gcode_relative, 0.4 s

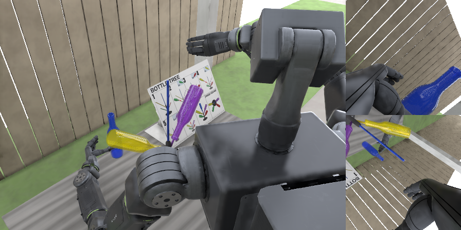R 503 2 542, 97 11 -22, -16 96 -24, 81, tips 13 -11 103, 18 89 104, 3 90 105, -10 90 102, -24 88 86. L 589 373 114, 68 -73 0, -73 -68 0, 81, tips 13 11 103, 17 -88 105, 3 -90 105, -10 -90 102, -24 -88 85. Base. Camera -283 264 876, 79 -16 -60, -20 -98 1

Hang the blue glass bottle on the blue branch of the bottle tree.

T2 G91 G1 X22.4 Y-24.1 Z1.0 A0.0 B0.0 C0.0 S71.5
T2 M100 (thumb) -0.1 -10.2 1.1
T2 M100 (index) 0.0 5.8 0.1
T2 M100 (middle) 0.0 4.3 -0.2
T2 M100 (ring) 0.0 5.0 0.0
T2 M100 (little) -0.7 4.0 2.3
